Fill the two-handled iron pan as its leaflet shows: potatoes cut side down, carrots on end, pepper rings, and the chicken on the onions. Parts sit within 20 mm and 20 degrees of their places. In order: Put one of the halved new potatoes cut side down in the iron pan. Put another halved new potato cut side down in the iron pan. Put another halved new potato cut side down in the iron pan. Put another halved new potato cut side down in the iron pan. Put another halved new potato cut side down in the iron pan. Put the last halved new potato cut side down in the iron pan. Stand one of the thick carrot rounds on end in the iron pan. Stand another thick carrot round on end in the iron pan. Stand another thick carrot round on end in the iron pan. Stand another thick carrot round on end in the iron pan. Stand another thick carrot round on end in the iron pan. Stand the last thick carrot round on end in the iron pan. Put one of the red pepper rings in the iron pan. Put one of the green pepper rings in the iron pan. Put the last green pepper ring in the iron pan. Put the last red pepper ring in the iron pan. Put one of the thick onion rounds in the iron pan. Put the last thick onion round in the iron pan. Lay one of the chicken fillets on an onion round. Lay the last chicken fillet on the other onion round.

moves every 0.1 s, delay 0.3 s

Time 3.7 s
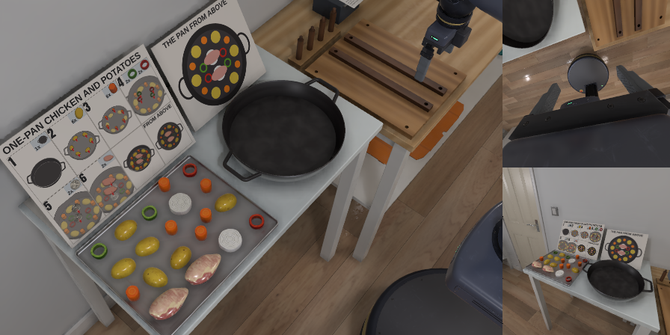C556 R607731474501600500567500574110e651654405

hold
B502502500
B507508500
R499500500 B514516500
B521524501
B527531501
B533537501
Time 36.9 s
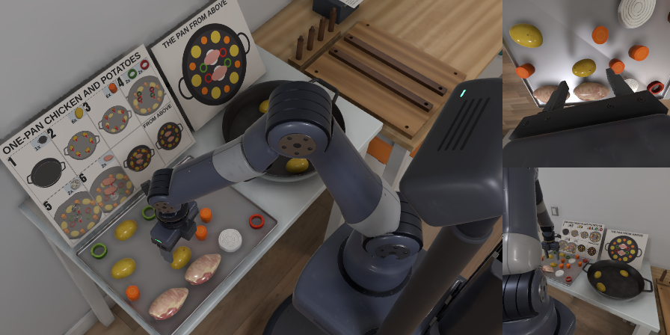C556 R463790388500600500550500586075e521668382

hold
hold
R501499501
hold
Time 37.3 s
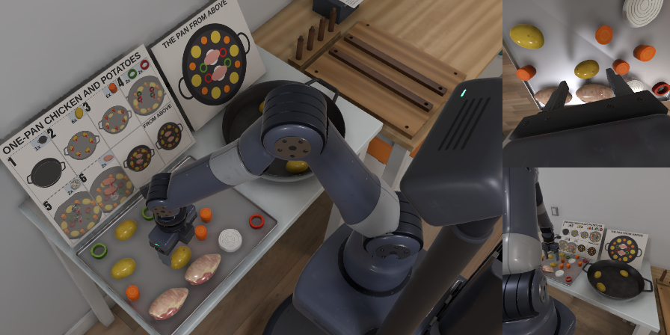C556 R463790387500600500551500586075e520669382

R502499501
R502499501
hold
R501499501
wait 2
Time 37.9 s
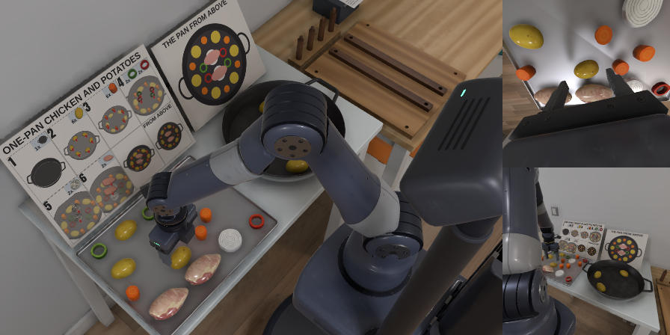C556 R463790388500600500551500586075e520669382

R501507500
R501516500
R501523500
R501524500
R501518500
R501511500
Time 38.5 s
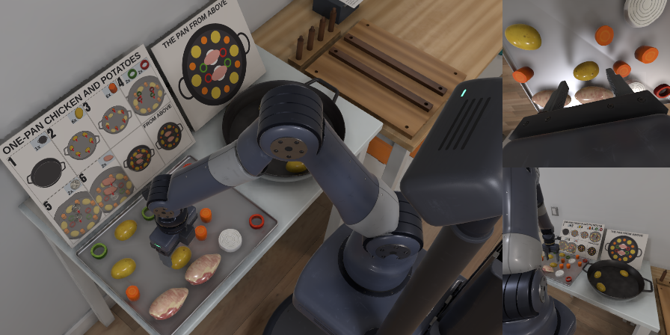C556 R463797387500600500551500586075e516672383

hold
hold
R502499501500500500497
hold
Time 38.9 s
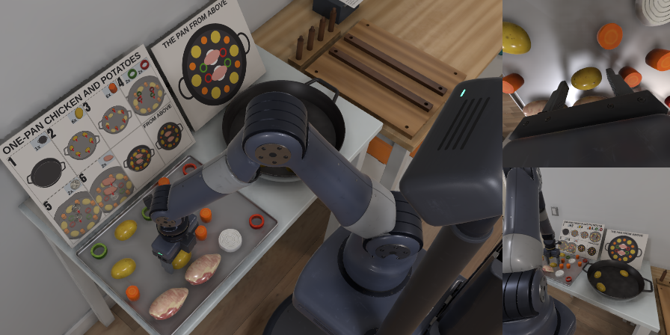C556 R463802387500600500551500586075e512675383

R501500500500500500497
hold
R501499500500500500497
hold
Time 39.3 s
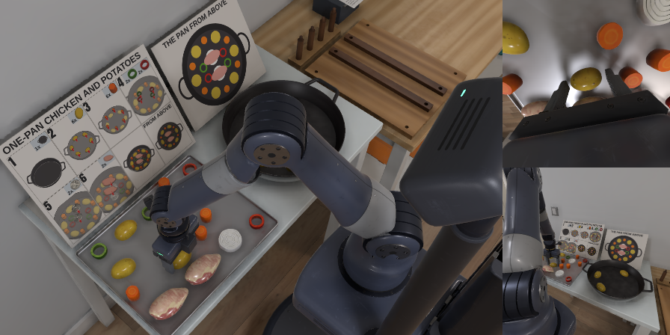C556 R463803387500600500551500586069e512675383

R501499501500500501497
hold
R501499501500500500497
hold
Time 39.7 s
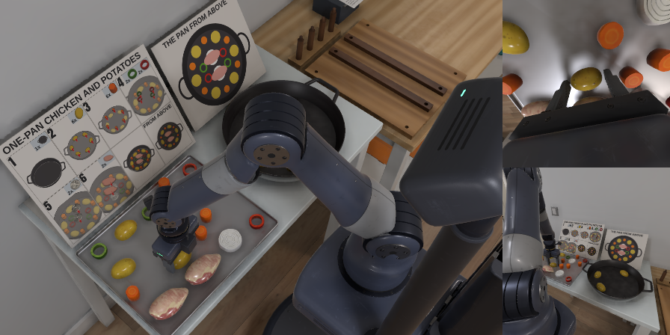C556 R463802387500600500551500586063e513675383

R501499500500501500497
hold
R501499500500500500497
hold
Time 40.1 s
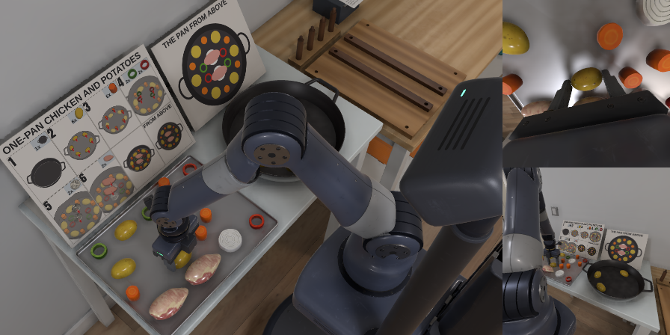C556 R463802387500600500551500586059e513675383

R501498500500500500497
R501490500
R501480501500500500497
R501471501
R501468500
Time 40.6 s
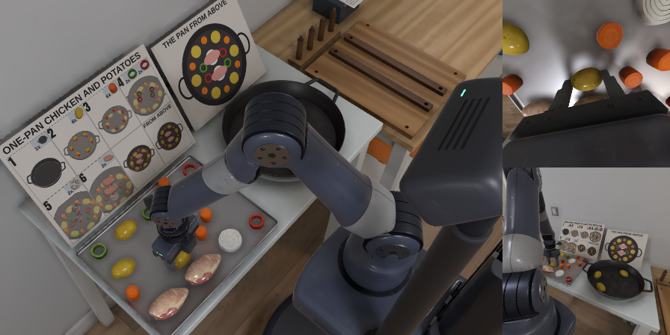C556 R463801387500600500551500586058e514674383

R501479500
R502492500
hold
hold
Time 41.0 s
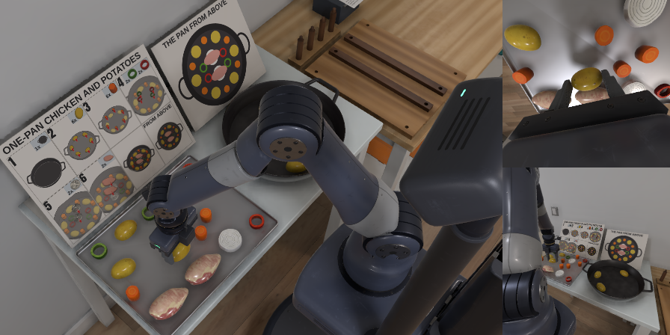C556 R463790387500600500551500586058e520669382

hold
hold
R501500500
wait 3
R505492504
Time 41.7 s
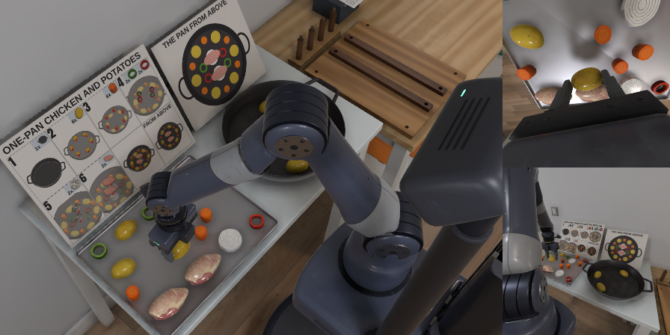C556 R463790387500600500551500586058e520668382

R510485510500499501500
R521484520500498501500
R532486530500497500500
R537491535500497500500
R538495537500496500500
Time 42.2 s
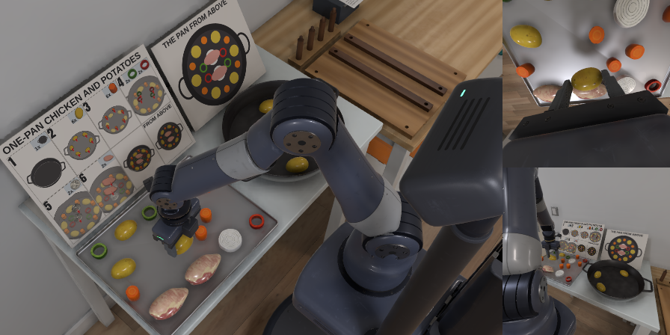C556 R468785392499600500550500587058e526665384

R538498537500496500500
R539499537501496499500
R539500537501496499500
R539500538501496500500
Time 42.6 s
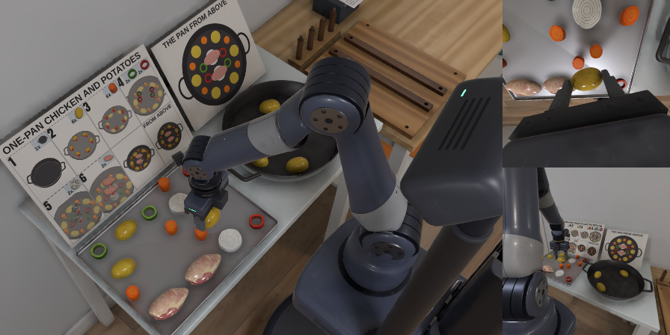C556 R484782407499600499545501589058e538660390

R538499538501496500500
R538499538501496500500
R538500538500496499500
R539500537500496499500
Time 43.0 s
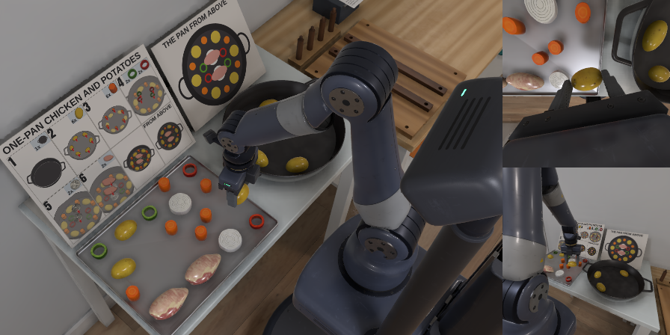C556 R501782423499600500539501592058e546657395

R538500537501496500500
R539500537501496500500
R539500538501496499500
R538500538501496499500
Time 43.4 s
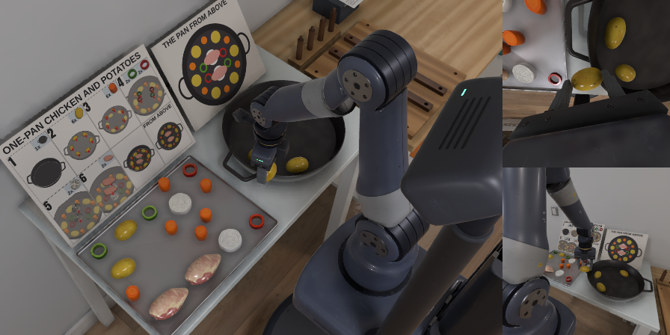C556 R518782439499600499534501594058e553657400

R538500538501496499500
R538500538501496499500
R538504537501496499500
R536510535500496499500
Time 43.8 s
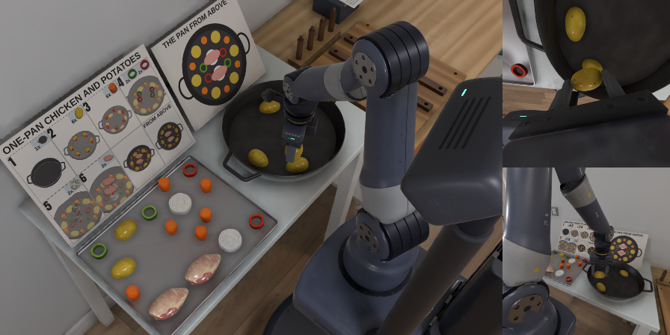C556 R537782457499600500527500596058e559658407

R531522530
R522532522501499500500
R512536513501499500497
R503531505
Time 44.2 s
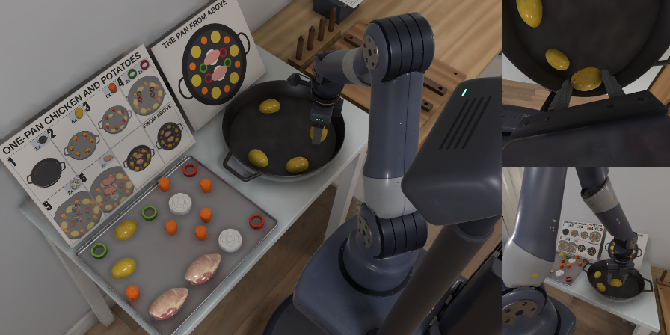C556 R550787469500600499523501597058e563662419

R500523501
R500514499501500499509
hold
R500500500500501500500
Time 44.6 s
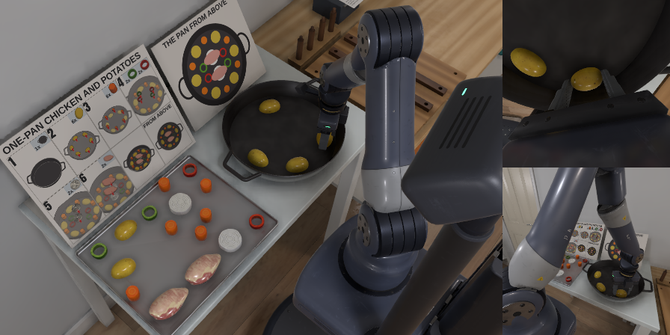C556 R553801473499600500522500598058e562669430

hold
hold
hold
hold
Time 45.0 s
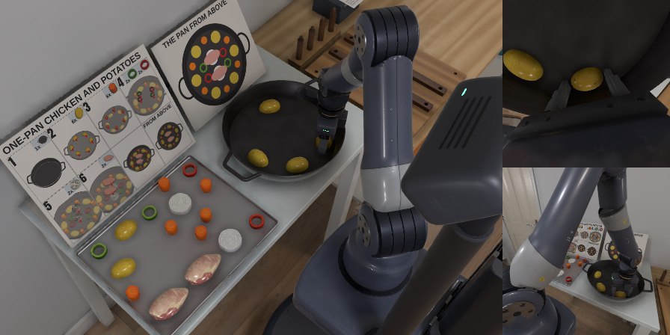C556 R553802473500600500523500597067e562670431

hold
R499500499
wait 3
R501489499
R499476498
R492464494
R482460489500501500503
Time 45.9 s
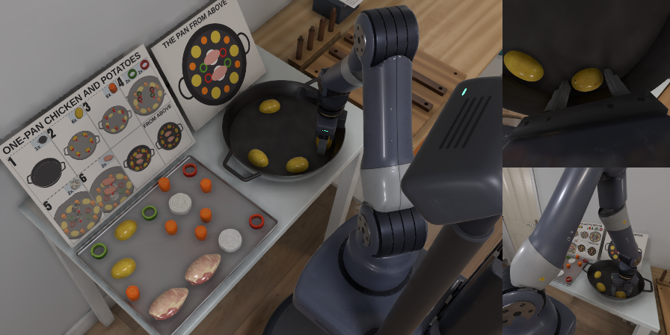C556 R553801472500600500523500597067e562669430

R469469482500503500500
R458483476500504500500
R453493473499505501500
R452498472499506501500
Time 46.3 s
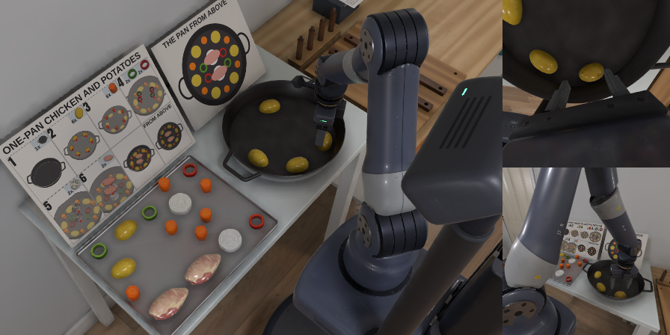C556 R545785468500600501525499597070e561661416

R451500472499506500500
R451501473500506500500
R451501473500506501500
R451500472499506501500
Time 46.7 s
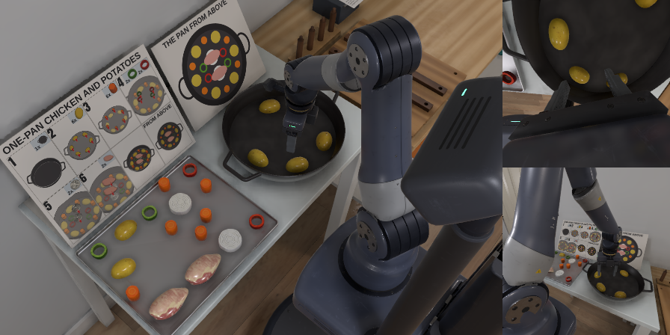C556 R524783456501600500533500594070e553660410

R451500472499506501500
R452500472500506501500
R451500472500506501500
R450500472499506501500
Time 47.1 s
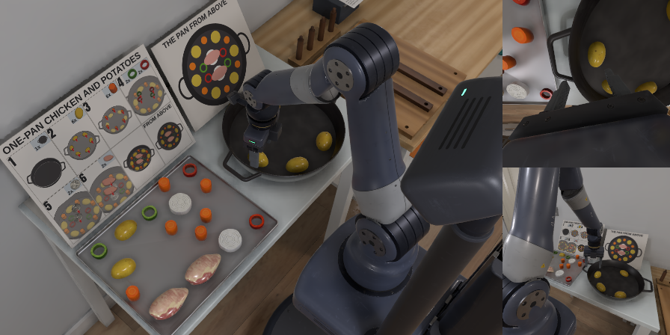C556 R505783446501600500540499591070e543661406

R452501473499506501500
R451500473499506501500
R452500472499506500500
R453500473500506500500
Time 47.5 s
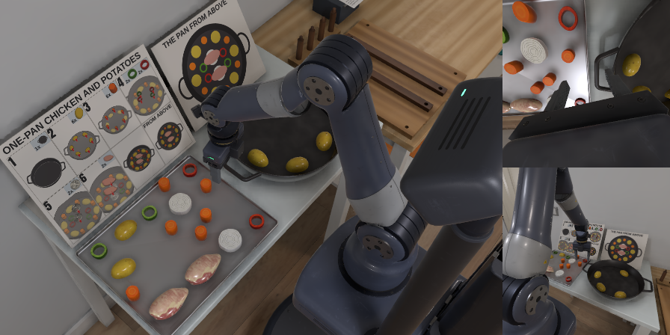C556 R483783434500600500549500587070e532665402

R452500473500506501500
R452500473499506501500
R452501472499506501500
R453502473500506501500
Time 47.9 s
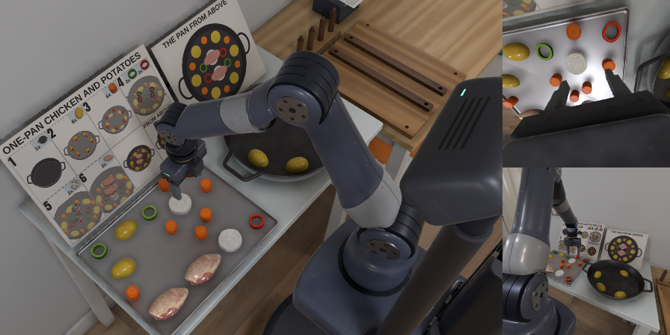C556 R459784421500600500558499582070e520671398

R455506474500505501500
R460510478500503500500
R473512485500502500500
R487512492
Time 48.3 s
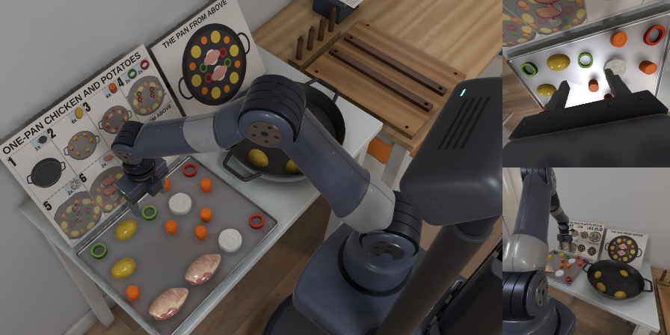C556 R437785409500600500565500576070e507681393

R497507498
hold
hold
R501499500
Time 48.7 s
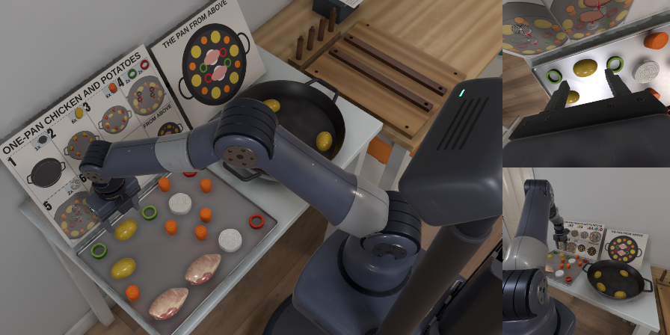C556 R429790405501600500566499575070e501689391

R501500500
R501507500500499501500
R501516501499497501500
R501522501
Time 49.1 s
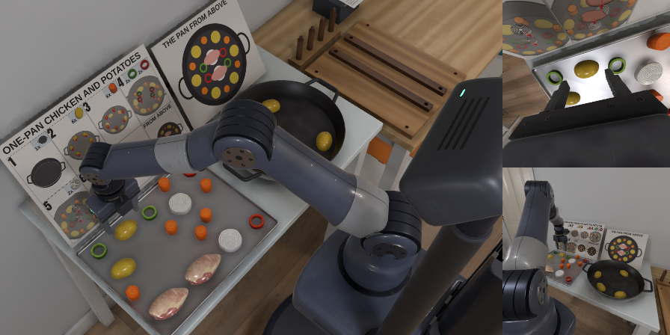C556 R429790405500600500566500575070e501689391

R501524501500499500500
R501518500
R501511500
R501504500
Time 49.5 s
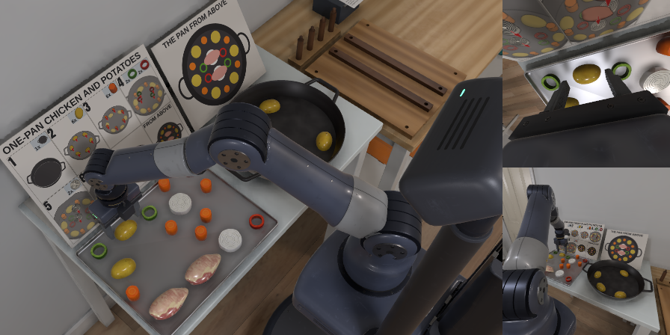C556 R429801405500600500564500577070e498693392

hold
hold
R502499500500500500497
hold
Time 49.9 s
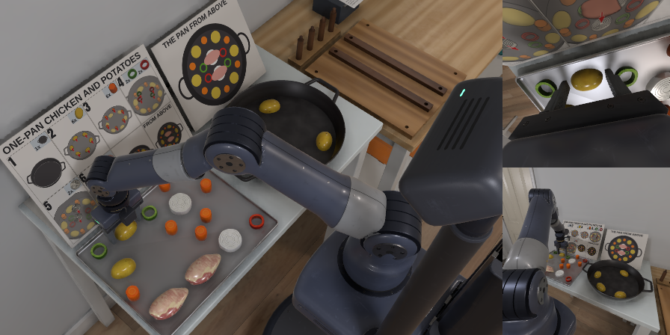C556 R429803405500600500564500577070e497695392

R501499500500500500497
hold
R501499500500500500497
hold
R501499500500500500497
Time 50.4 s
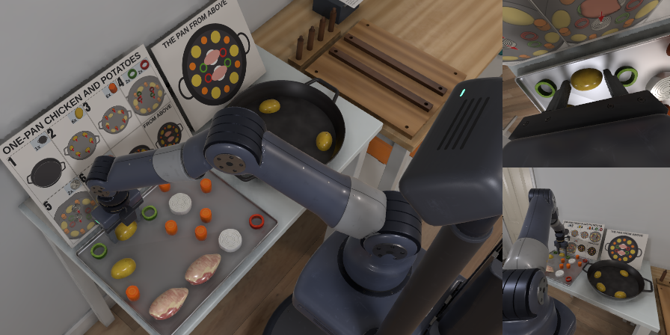C556 R429803405500600500564500577065e497695392

hold
R501499500500500501497
hold
R502499500500500500497
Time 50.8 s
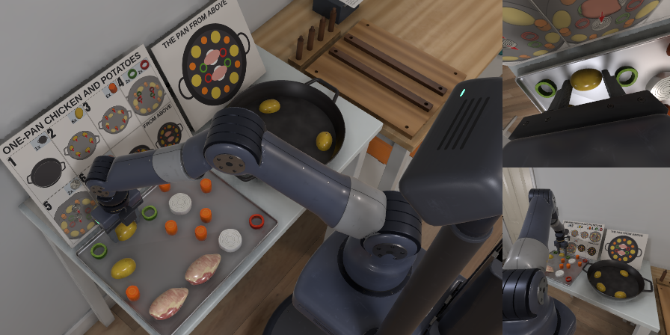C556 R429803405500600500564500577059e497695392

R502499500500500500497
R501494500500500500497
R501485500
R501475500
R502467500
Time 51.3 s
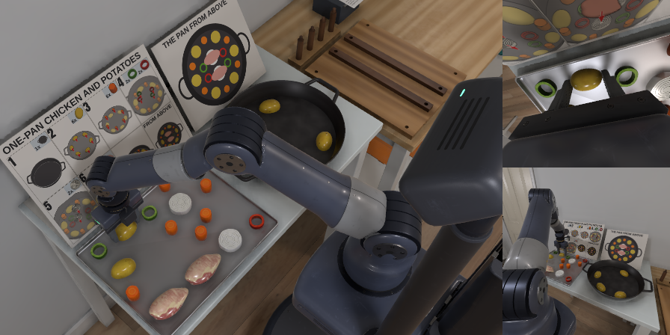C556 R429802405500600500564500577059e497694392

R501471501
R501485501
hold
hold
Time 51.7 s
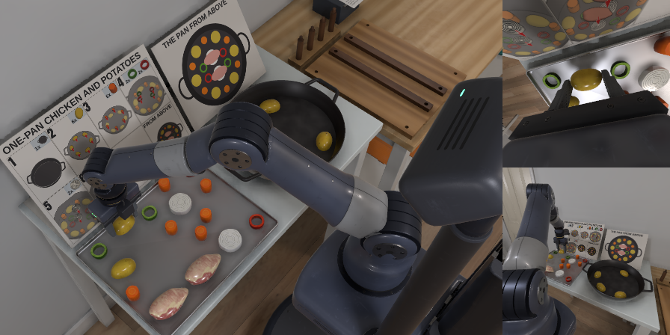C556 R429790405499600500564500577059e501688391

hold
hold
R502499500
R503499500
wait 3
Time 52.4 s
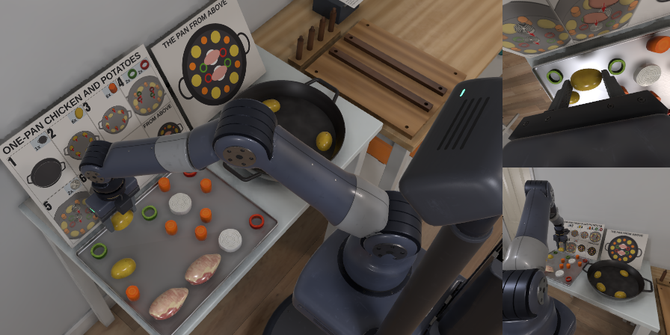C556 R429790405500600500564500577059e501688391

R505491505500499500500
R510484511500498500500
R521482523500497500500
R531486533500495500500
R535491539500493500500
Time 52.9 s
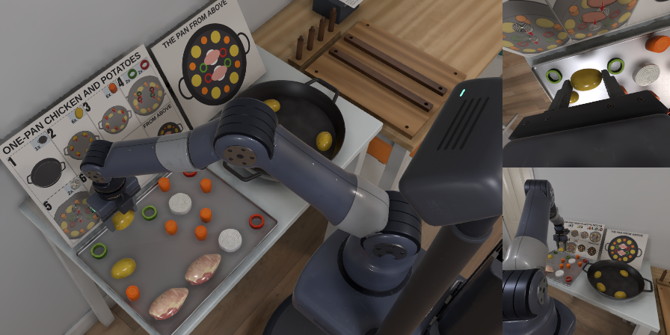C556 R430787407500600500563500578059e504686392

R536495541500493500500
R537498541500493500497
R538499541501492500500
R537499541501492500500
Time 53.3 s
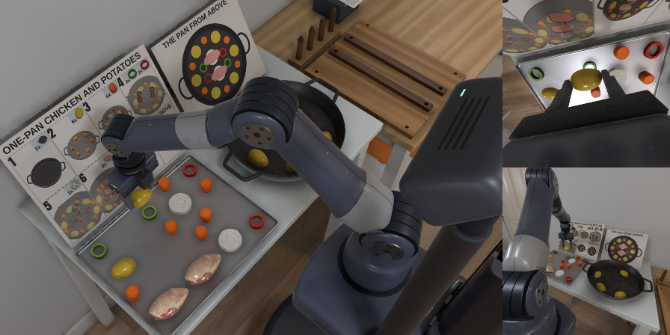C556 R443782421500600500556501583059e513678399

R537499541500493500500
R536499540500493500500
R536499540501493499500
R536499540501493499500
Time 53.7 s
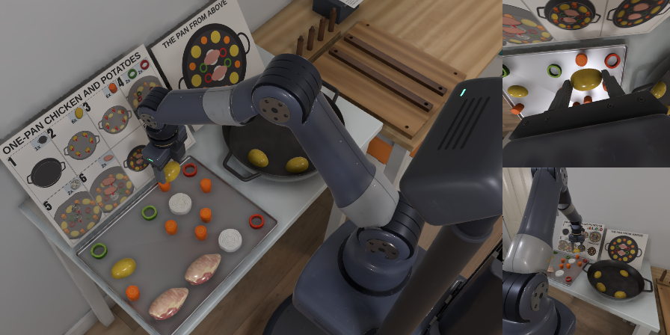C556 R459782439499600500546501589059e521674407

R536499541500493500500
R536500540500493500500
R537500541501492500500
R537503540501493500500
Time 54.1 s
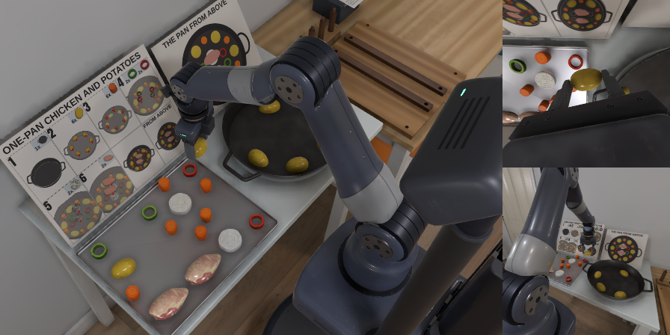C556 R477782459500600499535501594059e529672415

R535508539501494500500
R529520533500496499500
R522531525500497499500
R512535513
